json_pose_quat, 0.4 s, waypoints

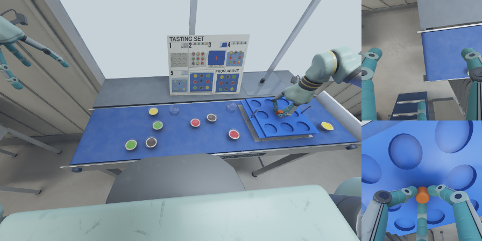R 425 -503 68, 0 0 -100, -78 -63 0, 22, tips 0 -18 146, 17 10 147, -16 10 147. L 519 457 272, 0 0 -100, 39 -92 0, 142, tips 0 82 147, 71 -41 147, -71 -41 147. Base. Camera 98 -6 508, 58 -5 -81, -8 -100 0
{"right": {"position": [0.425, -0.503, 0.068], "rotation": [0.001, 0.903, -0.430, 0.001], "gripper": 0.022, "thumb": [0.000, -0.018, 0.146], "index": [0.017, 0.010, 0.147], "middle": [-0.016, 0.010, 0.147]}, "left": {"position": [0.519, 0.457, 0.272], "rotation": [0.001, -0.980, -0.201, -0.001], "gripper": 0.142, "thumb": [0.000, 0.082, 0.147], "index": [0.071, -0.041, 0.147], "middle": [-0.071, -0.041, 0.147]}, "base": [0.000, 0.000, 0.000]}

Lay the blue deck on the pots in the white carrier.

{"right": {"position": [0.425, -0.495, 0.103], "rotation": [0.000, 0.903, -0.430, 0.001], "gripper": 0.065, "thumb": [0.000, -0.044, 0.146], "index": [0.038, 0.022, 0.146], "middle": [-0.038, 0.022, 0.146]}}
